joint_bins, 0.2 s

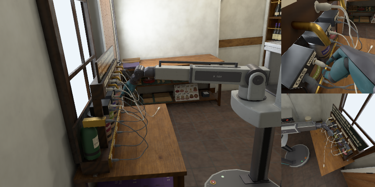R joints 12 94 191 -13 -57 96, 849 -186 297, 62 31 -72, 8 -94 -33, 4, tips 16 32 122, 15 66 123, 7 37 86, -9 31 78, -18 32 70. Torso joints 686. Base. Camera 686 1162 798, 2 -94 -34, -100 1 -8

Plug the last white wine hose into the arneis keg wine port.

128 128 128 128 128 128 0 127 131 128 128 125 127 128 128 128 128 128 128 128 128 128 128 128 128 128
